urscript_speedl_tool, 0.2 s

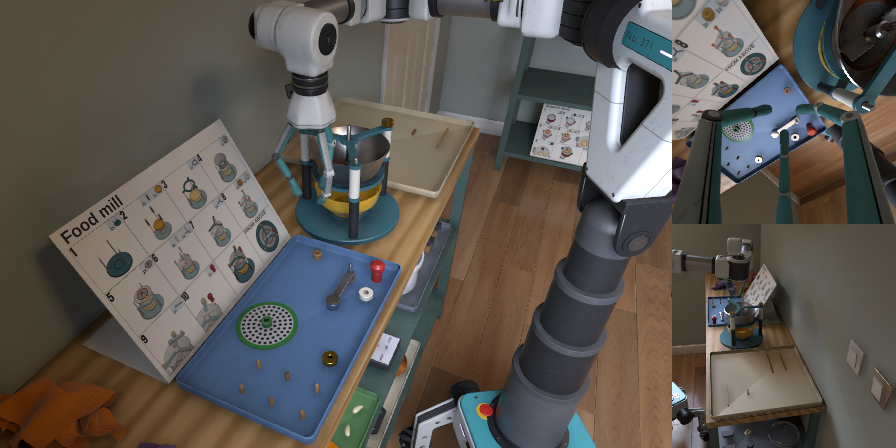R -39 531 796, 1 100 1, 100 -1 -3, 42, tips 0 -28 199, 24 14 200, -23 14 200. Base. Camera 717, 0 61 79, 100 -1 0

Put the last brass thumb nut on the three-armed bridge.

speedl(in_tool([-0.225, 0.003, 0.081, 0.01, 0.01, -1.11]), a=5)
rq_move(193)
set_thumb([0.000, 0.000, 0.000])
set_index([0.000, 0.000, 0.000])
set_middle([0.000, 0.000, 0.000])
set_base([0.000, 0.000, 0.00])
